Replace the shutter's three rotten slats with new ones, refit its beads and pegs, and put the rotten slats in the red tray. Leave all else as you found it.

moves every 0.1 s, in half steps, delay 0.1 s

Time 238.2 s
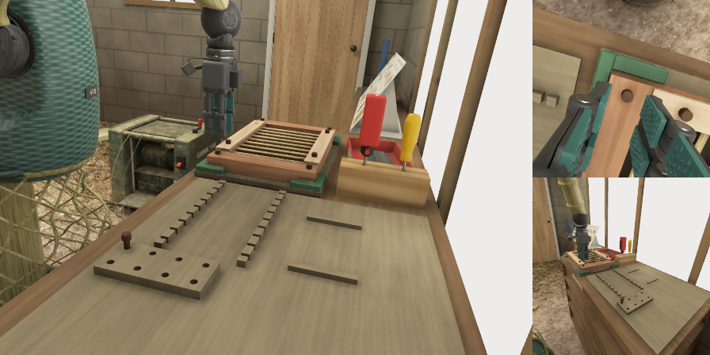C521 R480552467500600500527500596030e417398434

R473500383e460496428
R472500386e458498429
R471500384e456500430
R473500383e455502432
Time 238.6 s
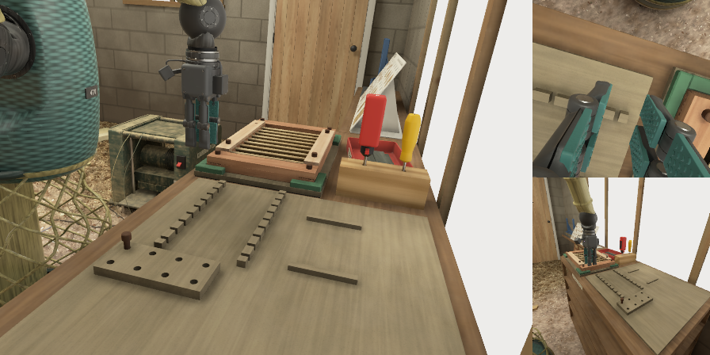C521 R474552441500600501527499596030e408397416

R473500383e452506434
R473500383e451508436
R473500383e449510437
R472500381e450512439
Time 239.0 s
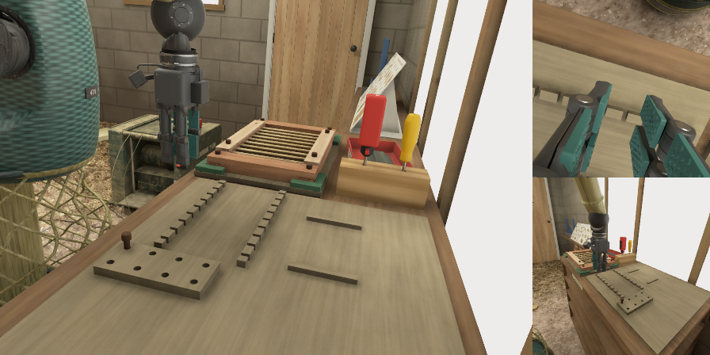C521 R468552416500600501527499596030e397399399

R472502381e449514444
R473502383e463506470
R475508387e483496501
R477512397e501496508
